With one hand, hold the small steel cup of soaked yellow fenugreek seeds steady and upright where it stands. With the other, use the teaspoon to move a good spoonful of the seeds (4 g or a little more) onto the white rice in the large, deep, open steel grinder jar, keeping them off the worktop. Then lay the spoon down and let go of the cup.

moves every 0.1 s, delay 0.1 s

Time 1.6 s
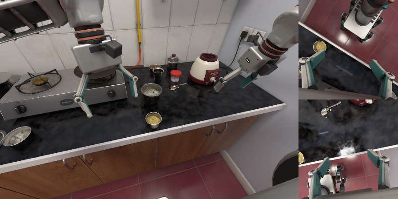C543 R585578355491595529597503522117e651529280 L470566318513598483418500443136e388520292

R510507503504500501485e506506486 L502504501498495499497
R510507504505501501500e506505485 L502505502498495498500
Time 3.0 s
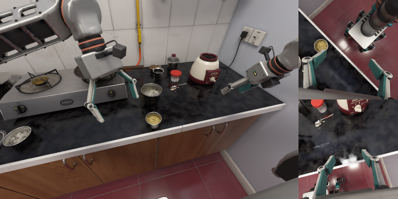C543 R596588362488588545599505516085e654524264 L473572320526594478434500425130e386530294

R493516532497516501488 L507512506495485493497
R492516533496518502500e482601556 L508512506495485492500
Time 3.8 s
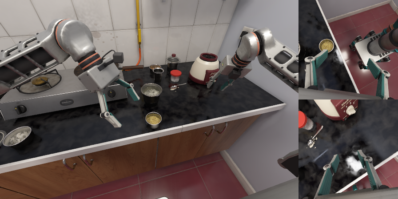C543 R586596384499594534596510475057e639566299 L479580324550585482466500406120e380549292

R454514559486531508488e438480563 L514524512497470483497
R454513560487532510500e435474558 L515524512498469482500
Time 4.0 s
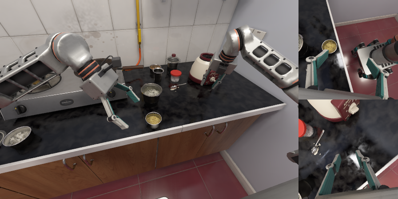C543 R579599393499597525591512459045e630566310 L481584325559580489481500402117e377558289

R455513560489532511487e432471552 L514524512500469481496
R458513557491530511500e433472543 L513522511501471482500
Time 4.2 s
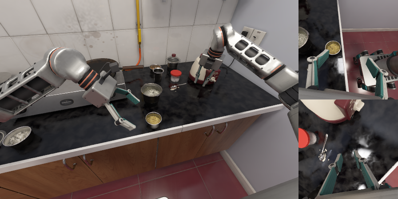C543 R572601403498598518581512443033e619562320 L484588327567574499499500400114e375568285

R462513552492528510500e432476535 L512520510503473484500
R467513547494525510495e432481528 L512520510504474485497
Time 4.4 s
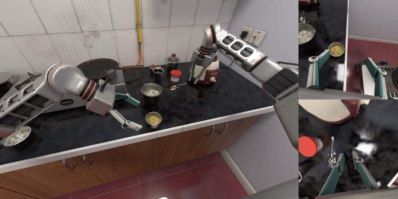C543 R565604412494599512570512429025e608557328 L486592329574567511515500401113e373578279

R473520540497522508500e436490522 L512524510505473485500
R479529533498518506500 L512529512506472484500
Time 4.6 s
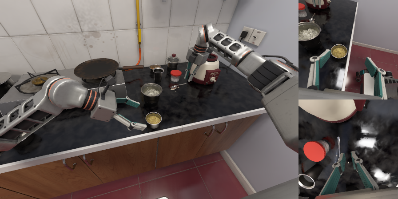C543 R559606419491599508558512420020e596553334 L488595331576561524530501404110e372586274

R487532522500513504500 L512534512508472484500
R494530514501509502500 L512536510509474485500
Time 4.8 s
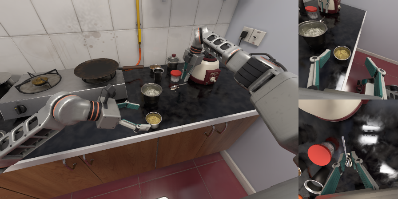C543 R556610424488599508550512414020e585552337 L489600333576553538544500410110e373595268

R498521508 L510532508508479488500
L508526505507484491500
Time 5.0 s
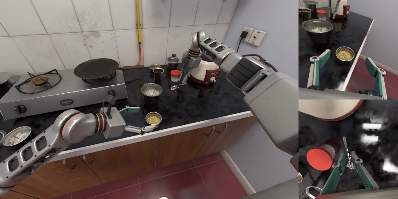C543 R555615426488599508545513412020e579553338 L491606335574544551556500417110e377605260

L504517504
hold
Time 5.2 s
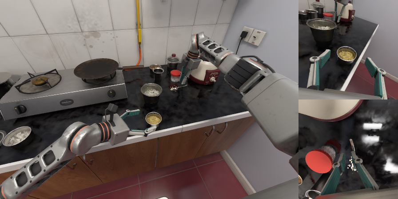C543 R555617427488599509544514411020e578554338 L492610336571539558563500422110e381613253

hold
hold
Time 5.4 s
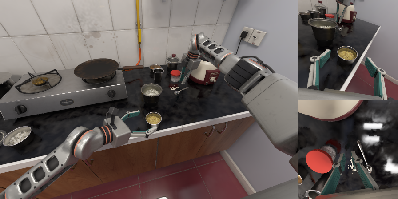C543 R555617427488599509544514411020e578554338 L493611336571537560565500424110e383616250

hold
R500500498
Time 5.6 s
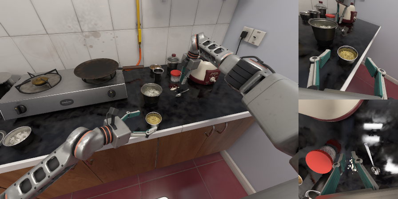C543 R555617427488599509544514412020e578554338 L493612336570537560565500424110e383616249

R501501491498497499500
R502503481496493498500
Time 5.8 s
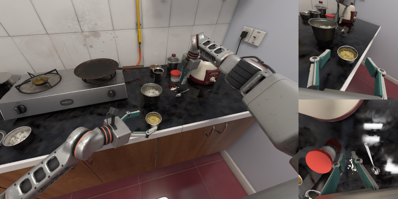C543 R555617427488599509545514412020e578554338 L493612336570537560565500424110e383616249

R504505468494488496500
R505506459492485495503
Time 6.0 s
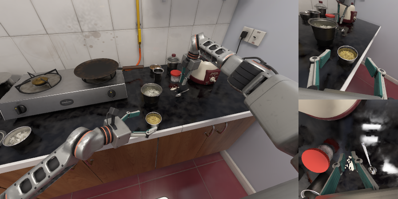C543 R555617424489599507548511413020e581555337 L493612336570537560565500424110e383616249

R505506459492485495503
R504505465492487496503
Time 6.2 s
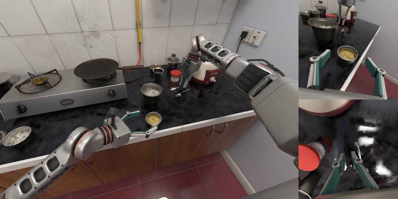C543 R556618417492600502556507417020e587556336 L493612336570537560565500424110e383616249

R502504477
hold
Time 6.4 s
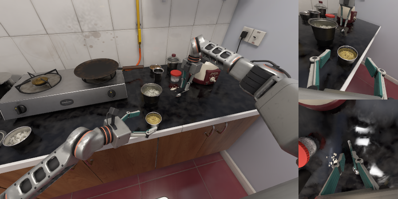C543 R557619412494600498562502421023e591557335 L493612336570537560565500424110e383616249

R500500496498498500500
hold
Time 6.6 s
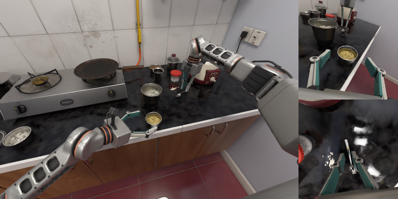C543 R557619410494600496563501423023e592557334 L493612336570537560565500424110e383616249

hold
R500500500
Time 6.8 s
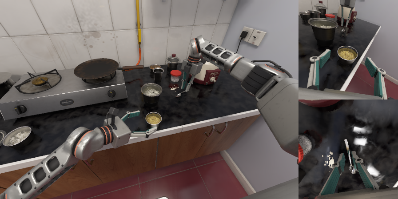C543 R557619410494600496564500423023e592557334 L493612336570537560565500424110e383616249

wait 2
R500501499500500500497
R500503498
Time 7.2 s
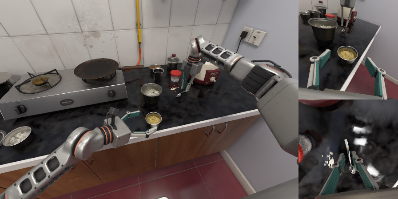C543 R557619410494600495564500423023e592557335 L493612336570537560565500424110e383616249

R500505497
R500507497
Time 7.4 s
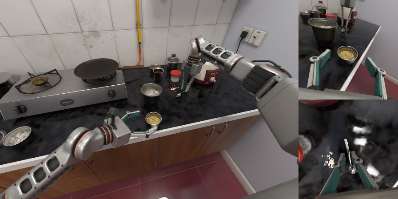C543 R557619410494600495564500423020e592557334 L493612336570537560565500424110e383616249

R499507497
R499507497
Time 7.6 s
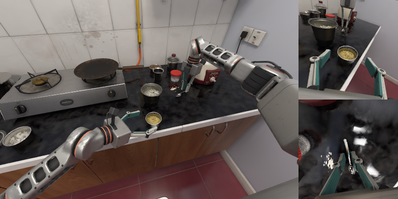C543 R557620409494600495564500423020e593558334 L493612336570537560565500424110e383616249

R500507498500499500500
R500507499
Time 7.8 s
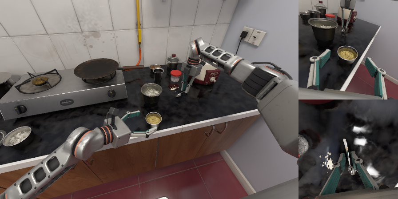C543 R556622408494600495564500423020e593558334 L493612336570537560565500424110e383616249

R500507500
R500506500
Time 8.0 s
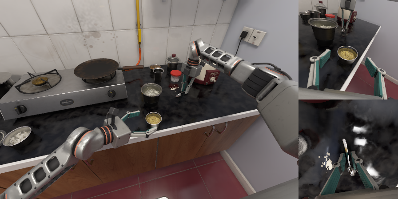C543 R556623408494600495564500424020e593559334 L493612336570537560565500424110e383616249

R500505500
R500500500
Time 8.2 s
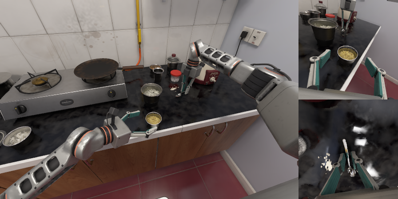C543 R556624408494600495565500424020e593559334 L493612336570537560565500424110e383616249

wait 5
R500500500500500500480
hold
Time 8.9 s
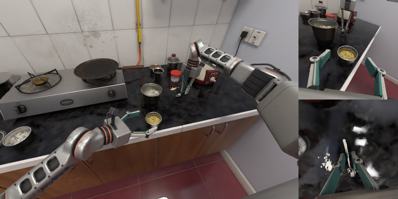C543 R556624408494600495565500424020e593559334 L493612336570537560565500424110e383616249

hold
hold
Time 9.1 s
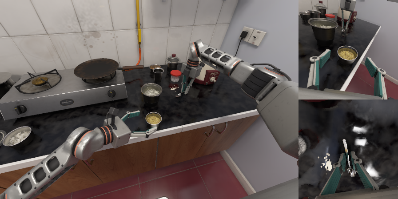C543 R556624408495600495565500424009e593559334 L493612336570537560565500424110e383616249

hold
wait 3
R498491496500503500500 L504506503501500499497
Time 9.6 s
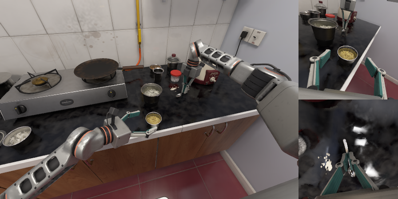C543 R556624408495600495565500424006e593559334 L493612336570537560565500424110e383616249

R496481493501506499500 L508513507502500498496
R492467488502511498500 L513521511502499497500
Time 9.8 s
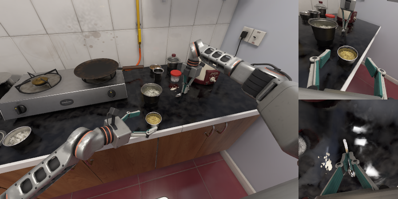C543 R556623408495600496563500423006e594559334 L493612337571537561565500424110e383616249

R488457483502516497500 L516524514503499496500
R484456479501524496500 L516523515503499497500
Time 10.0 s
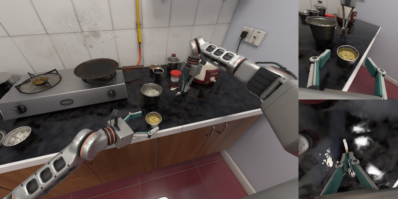C543 R555617406496600498558501419006e596558333 L496616338571535561565500424110e385618248

R482461476501531496500 L516519514502499497492
R481471477501535495500e504486500 L515514513
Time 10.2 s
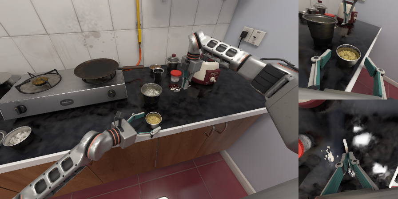C543 R552610402498600499547501412006e599555333 L498620341571532562565500424102e389620248

R482481478501537494500e500487501 L514509511501500499495
R482487479500538494500e495486503 L509505508
